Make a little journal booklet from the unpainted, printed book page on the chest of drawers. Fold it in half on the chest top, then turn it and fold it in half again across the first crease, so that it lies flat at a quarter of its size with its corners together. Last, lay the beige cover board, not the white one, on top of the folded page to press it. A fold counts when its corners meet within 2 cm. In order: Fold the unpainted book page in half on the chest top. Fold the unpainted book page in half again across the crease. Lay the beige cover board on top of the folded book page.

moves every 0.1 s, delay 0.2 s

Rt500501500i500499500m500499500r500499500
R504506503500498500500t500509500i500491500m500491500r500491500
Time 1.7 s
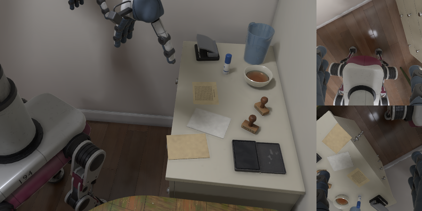C546 R489606401501600500419500559126t500425645i523574647m500574647r477574647e454482429 L438626488500600500581500441126t500576645i523426647m500426647r477426647e377527520

R510514508500496501500t500512500i500488500m500488500r500488500
R514520511501494502500t500511499i500489499m500489499r500489499
R516521511501493502500t500508499i500490499m500490499r500490499
R515521511501493501500t500507500i500489500m500489500r500489500
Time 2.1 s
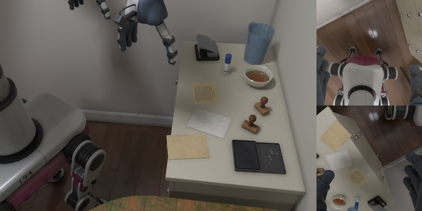C546 R492611404499600500416499555108t500436645i523562647m500562647r477562647e460486430 L438626488500600500581500441126t500576645i523426647m500426647r477426647e377527520

R515521511500494501500t500506500i500488500m500488500r500488500
R515521511500494501500t500506500i500488500m500488500r500488500
R515520511501494501500t500507499i500488500m500488500r500488500
R515520511501493501500t500508499i500488500m500488500r500488500
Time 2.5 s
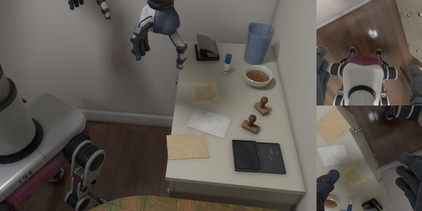C546 R499620409497600500411497546087t500443645i523548647m500548647r477548647e469494433 L438626488500600500581500441126t500576645i523426647m500426647r477426647e377527520

R515521511501493501500t500509500i500488500m500488500r500488500
R515521511501494501500t500510500i500488500m500488500r500488500
R515521511501494501500t500511500i500489500m500489500r500489500
R515520511501493501500t500511500i500495500m500495500r500495500
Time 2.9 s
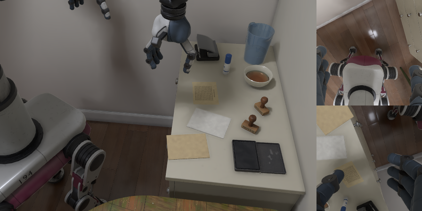C546 R505629414494600501407494537064t500452645i523533647m500533647r477533647e476502435 L438626488500600500581500441126t500576645i523426647m500426647r477426647e377527520

R515520512501493502500t500512500i500496500m500496500r500496500
R515521511500494502500t500512500
R516521511500494501500t500501500i500499500m500499500r500499500
R515521511501494501500t500507498i500495499m500495499r500495499e512521500
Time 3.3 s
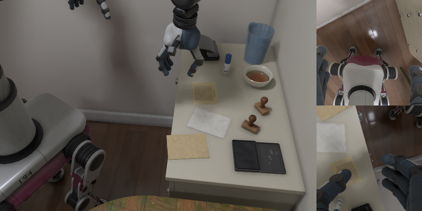C546 R512638418491600501404491528044t500465645i523527647m500527647r477527647e480513437 L438626488500600500581500441126t500576645i523426647m500426647r477426647e377527520

R515521511501494501500t500505500i500499500m500499500r500499500
R515521511501493501500
R515520512501493501500t500502500i500501500m500501500r500501500
R515520511501493501500t500502500i500501500m500501500r500501500
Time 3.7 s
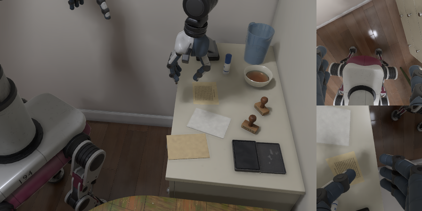C546 R518647423489599501402489519037t500470645i523525646m500525646r477525646e485523438 L438626488500600500581500441126t500576645i523426647m500426647r477426647e377527520

R515521511501494501500i500501500m500501500r500501500
R516521511500494501500
R515521511500494501500
R511515508501495501500
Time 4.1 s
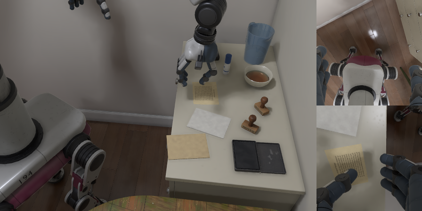C546 R525656428487599500401487509036t500472645i523526646m500526646r477526646e487534439 L438626488500600500581500441126t500576645i523426647m500426647r477426647e377527520

R505507504
hold
hold
R500502500
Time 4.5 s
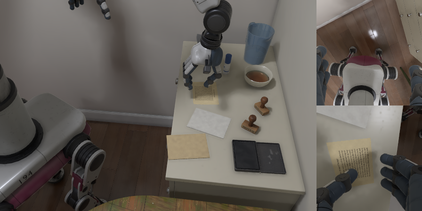C546 R528660430486599501401486505036t500472645i523526646m500526646r477526646e488540439 L438626488500600500581500441126t500576645i523426647m500426647r477426647e377527520

R500511502
R500520505
R499519504
R500512502
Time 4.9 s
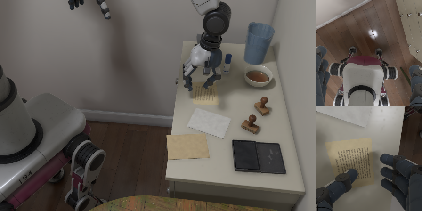C546 R528664431486599501401486505036t500472645i523526646m500526646r477526646e489544439 L438626488500600500581500441126t500576645i523426647m500426647r477426647e377527520

R500507500
R499506500
R500504500
R500503500500499500500
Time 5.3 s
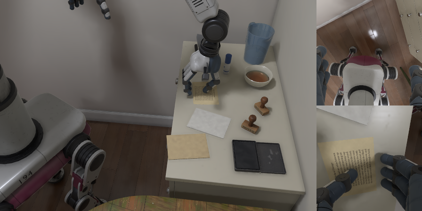C546 R528668432486599501401486505036t500472645i523526646m500526646r477526646e489547438 L438626488500600500581500441126t500576645i523426647m500426647r477426647e377527520

hold
hold
R489502501500502501500t500498501
R479502502500503501500
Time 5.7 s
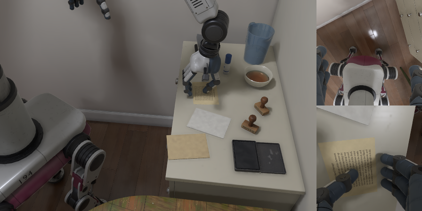C546 R528668431487599501401487504035t500473644i523526646m500526646r477526646e489547438 L438626488500600500581500441126t500576645i523426647m500426647r477426647e377527520

R474502503500503501500e495490505
R474502503500503501500t500499501
R475502502500504501500
R474503502500504501500
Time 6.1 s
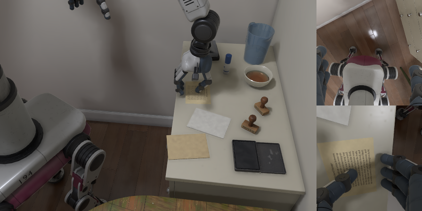C546 R519668433487599501401487509037t500471645i523526646m500526646r477526646e487543441 L438626488500600500581500441126t500576645i523426647m500426647r477426647e377527520

R474503502500503501500t500500501
R475503502500503502500
R483503501t500501501
R492503500
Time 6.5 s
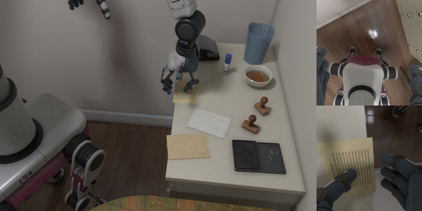C546 R509668434488599502402488514038t500470645i523526646m500526646r477526646e484539442 L437626488500600500581500441126t500576645i523426647m500426647r477426647e377527520

Rt500502500
hold
Rt500503500
Re506500494
Rt500503500e511497489
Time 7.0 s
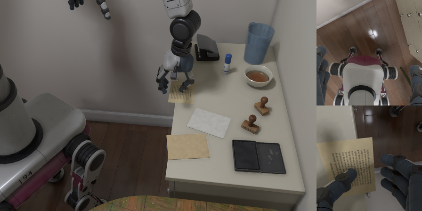C546 R508668434487599502402487514037t500471645i523526646m500526646r477526646e484538443 L437626488500600500581500441126t500576645i523426647m500426647r477426647e377527520

R498503500500500499500e512495488
R498502501499500492500e509490490
R496502500498500486500
R493503499497500483500e535490456
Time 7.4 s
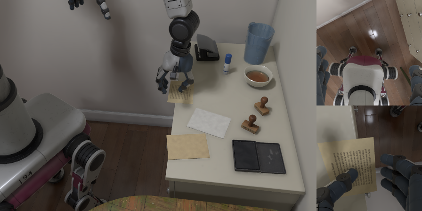C546 R508668434493600501401492514035t500473645i523526646m500526646r477526646e488535438 L438626488500600500581500441126t500576645i523426647m500426647r477426647e377527520

R492504499497499482500t500499499e544502441
R497504501498499481500e531514456
R500505502498500480500e512520485
R500505502498500480500t500499500
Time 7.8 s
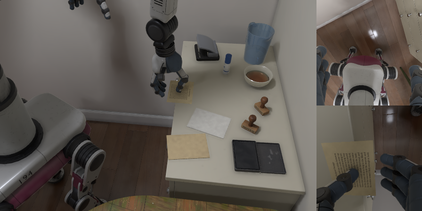C546 R506670434518598497403519513035t500473645i523526646m500526646r477526646e502535420 L438625488500600500581500441126t500576645i523426647m500426647r477426647e377527520

R500506500498500480500
R500507499498500481500
R500506500498500482500
R502503501498500489500t500503500i500499500m500499500r500499500
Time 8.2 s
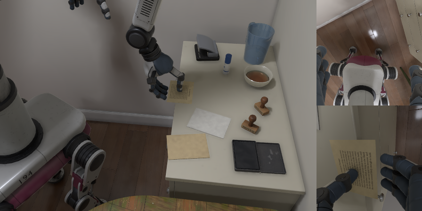C546 R506672434546589494412546512036t500472645i523526646m500526646r477526646e500545425 L438626488500600500581500441126t500576645i523426647m500426647r477426647e377527520

R504500499i500496500m500496500r500496500
R505499498t500504500i500495500m500495500r500495500
R505499499t500504500
R505499500t500504500i500495500m500495500r500495500
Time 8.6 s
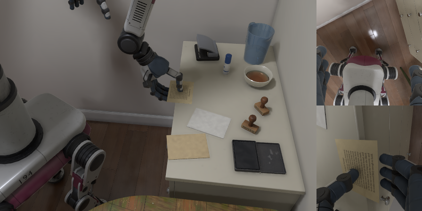C546 R508672434554584492417555512030t500475645i523523646m500523646r477523646e497548428 L438626488500600500581500441126t500576645i523426647m500426647r477426647e377527520

R504498499t500504500
R502499499i500499500m500499500r500499500
R501500500i500499500m500499500r500499500
Rt500502500i500498500m500498500r500498500
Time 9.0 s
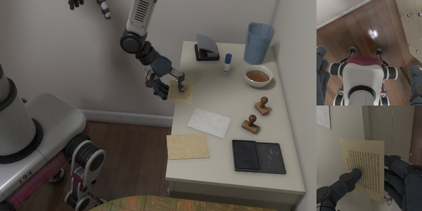C546 R509672434554584492417554512022t500479645i523519646m500519646r477519646e498547428 L438626488500600500581500441126t500576645i523426647m500426647r477426647e377527520

Rt500503500i500496500m500496500r500496500
R500499500i500499500m500499500r500499500
Rt500506498i500498499m500498499r500498499
Rt500501500i500499500m500499500r500499500
R500501500501500501500t500503499i500498500m500498500r500498500
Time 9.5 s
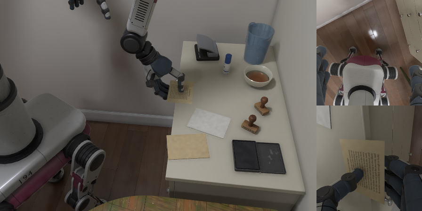C546 R509672434554584492417554512017t500482644i523516646m500516646r477516646e498547428 L438626488500600500581500441126t500576645i523426647m500426647r477426647e377527520

R500503500501500505500t500499500i500501500m500501500r500501500
R500504500501500510500t500504499i500498499m500498499r500498499
R501503499502500515500
R502501499502500519500
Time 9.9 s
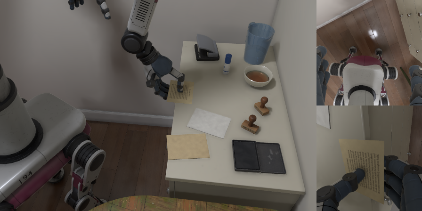C546 R509672434550586493415551512015t500483644i523516646m500516646r477516646e499545425 L438626488500600500581500441126t500576645i523426647m500426647r477426647e377527520

R502501499502500521500t500506499
R501502499502500521500t500507498i500499500m500499500r500499500
R500502499502500519500i500498500m500498500r500498500
R498504498502500518500t500508498
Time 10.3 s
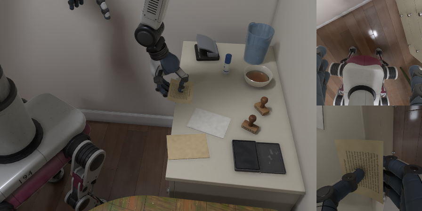C546 R510671434527596496405528514013t500483644i523514645m500514645r477514645e502537420 L437626488500600500581500441126t500576645i523426647m500426647r477426647e377527520

R500504499503500518500t500508498e456502560
R501502501503500518500e450514563
R501502502502500519500
R505501500502500518500i500499500m500499500r500499500
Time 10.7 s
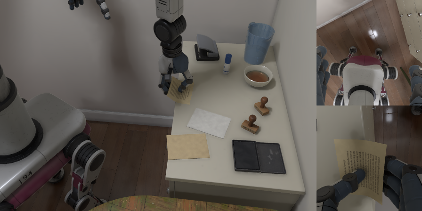C546 R510670433503600500401503514007t500487642i523512645m500512645r477512645e489536438 L437626488500600500581500441126t500576645i523426647m500426647r477426647e377527520

R509500497502500517500t500500501
R511500497501500517500t500498502
R511500497501500516500
R511500498502500516500t500497502i500501500m500501500r500501500
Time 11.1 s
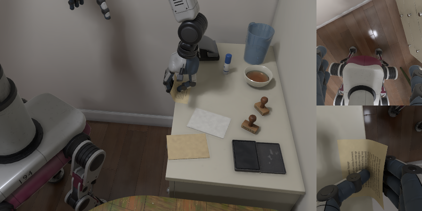C546 R512670434478598503403478514002t500492641i523512645m500511645r477512645e489545439 L437626488500600500581500441126t500576645i523426647m500426647r477426647e377527520

R510500498502500514500t500496503i500501501m500501501r500501501
R506501498t500496502
R502501499t500496502m500501501
hold
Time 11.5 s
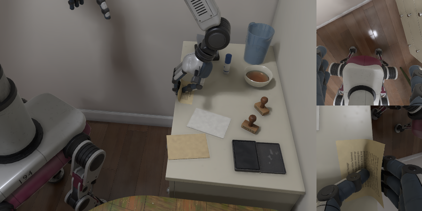C546 R516669433459591506410458513003t500491642i523512646m500512646r477512646e493553433 L438626488500600500581500441126t500576645i523426647m500426647r477426647e377527520

hold
R501502500500500501500t500497502i500499500m500499500r500499500
R502503500500500502500t500501500i500497499m500497499r500497499
R503503499500500502500t500504499i500495499m500495499r500495499
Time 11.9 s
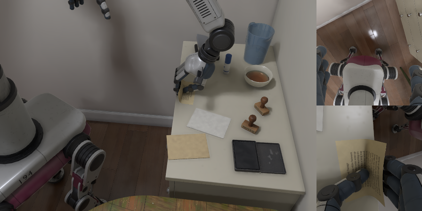C546 R516669433458591506410458513004t500491643i523513646m500513646r477513646e494553433 L438626488500600500581500441126t500576645i523426647m500426647r477426647e377527520

R504503499500500502500t500505498i500495498m500495498r500495498
Ri500496499m500496499r500496499
R501502500
hold
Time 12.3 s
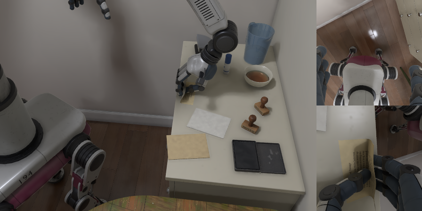C546 R518670432455589506412455513000t500495641i523508645m500511646r477508645e495556431 L438626488500600500581500441126t500576645i523426647m500426647r477426647e377527520

hold
Rt500503500i500499500m500494499r500499500
Rm500494498
Ri500498500r500499500
R499501501t500503499
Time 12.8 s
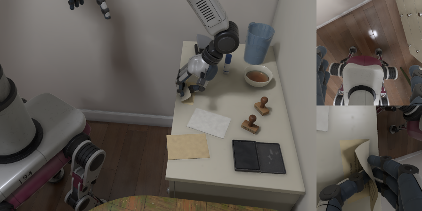C546 R518670432455589506412455513000t500496641i523507645m500511647r477507645e495556431 L438626488500600500581500441126t500576645i523426647m500426647r477426647e377527520

R498500501500500499500t500500501i500499500m500495498r500500501
R496498501500500498500t500493502i500505501m500499499r500505501
R496496501500500498500t500489503i500508501m500502499r500508501
R496495501500500497500t500489503m500502500r500506501
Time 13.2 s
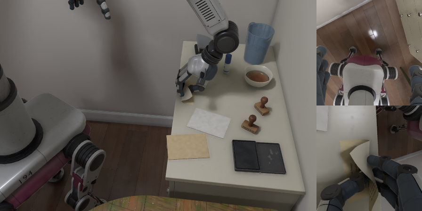C546 R518670433456590506411456513000t500496642i523506645m500512647r477507646e494554432 L438626488500600500581500441126t500576645i523426647m500426647r477426647e377527520

R497493501500500494500t500486503i500508501m500507501r500508501
R496491501499500492500t500489502i500505501m500504501r500504501
R496489501498500490500t500491500i500507500m500507500r500507500
R496490501498500490500t500497500i500503500m500503500r500503500
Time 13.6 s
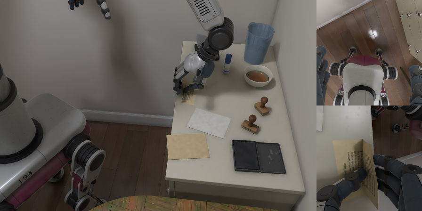C546 R516667433462592506408462513015t500483645i523515647m500515647r477515647e492547435 L438626488500600500581500441126t500576645i523426647m500426647r477426647e377527520

R499494500499500491500t500495500i500507500m500507500r500507500
R501498500499500493500t500498500i500504500m500504500r500504500
R501501500499500494500t500494500i500507500m500507500r500507500
R501501501499499494500t500497500i500503500m500503500r500503500
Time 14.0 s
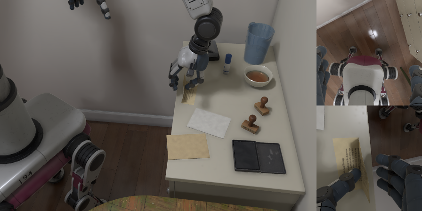C546 R515664433475597504404475514027t500477645i523521647m500521647r477521647e488540439 L438626488500600500581500441126t500576645i523426647m500426647r477426647e377527520

R501501500499499493500t500493500i500506500m500507500r500507500
R502501499499500493500t500497500i500503500m500503500r500503500
R502501500499500494500t500493500i500507500m500507500r500507500
R501501500499500494500
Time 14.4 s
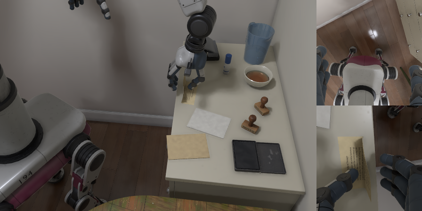C546 R516664433485599502402485514038t500471645i523527647m500527647r477527647e486538441 L438626488500600500581500441126t500576645i523426647m500426647r477426647e377527520

hold
R500500500
hold
hold
